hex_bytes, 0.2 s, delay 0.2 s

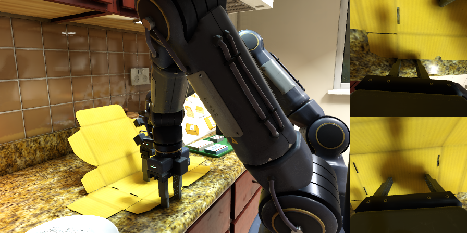R -62 326 799, -5 100 3, 58 0 81, 90. L -16 326 630, 3 100 7, 61 -8 79, 40. Base. Camera 341, 0 19 98, 100 2 0

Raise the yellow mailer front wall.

8008008008008008002F27FB7FC7EE8039CA813A46800800800
